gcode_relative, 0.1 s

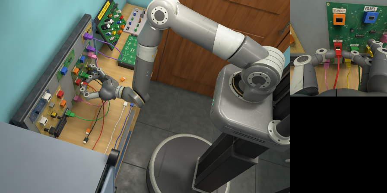R 727 53 1002, 98 -2 -19, -2 -100 0, 12, tips 0 -19 157, 30 89 178, 0 16 160, -30 91 178. Base. Camera 342 651 1946, 8 -56 -83, -95 -31 11

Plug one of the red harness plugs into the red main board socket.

G91 G1 X2.1 Y0.0 Z-0.3 A0.0 B0.5 C0.5 S0.0
